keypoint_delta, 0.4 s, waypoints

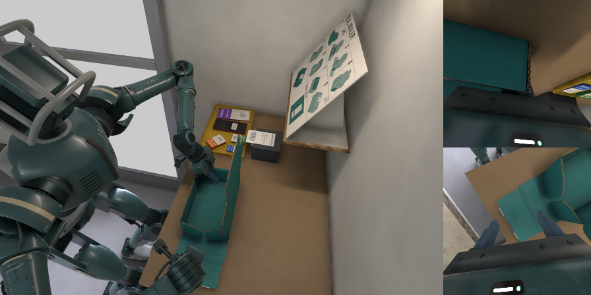R -97 762 271, -11 92 37, 44 -29 85, 80. L -24 814 629, 51 86 -11, 21 0 98, 10. Base. Camera 1637, 0 72 70, 100 0 0

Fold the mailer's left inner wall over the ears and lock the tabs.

R493505556555495409509543435 L498516501501500496503500504 B500500500
